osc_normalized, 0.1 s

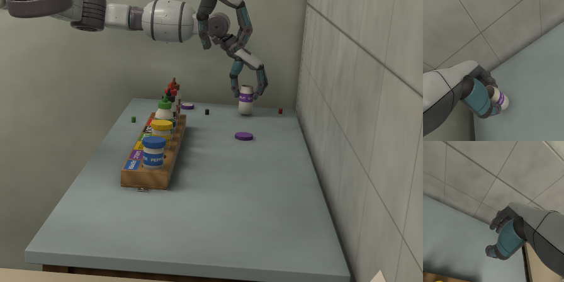R 779 69 337, 0 0 -100, 100 3 0, 46, tips 21 24 153, 34 91 154, 9 91 154. L 767 712 80, 0 0 -100, -99 -11 0, 40, tips 21 -27 153, 34 -88 154, 9 -87 154. Base. Camera 1040 -1432 554, -17 94 -29, 98 20 7

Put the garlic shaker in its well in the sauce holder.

[0.000, 0.000, 0.000, 0.000, 0.000, 0.000, 0.22, 0.000, 0.000, 0.000, 0.000, 0.000, 0.000, 0.000, 0.000, 0.000, -0.020, -0.088, 0.049, 0.000, 0.000, -0.007, 0.58, 0.000, 0.000, 0.000, 0.000, 0.000, 0.000, 0.000, 0.000, 0.000, 0.000, 0.000, 0.000]
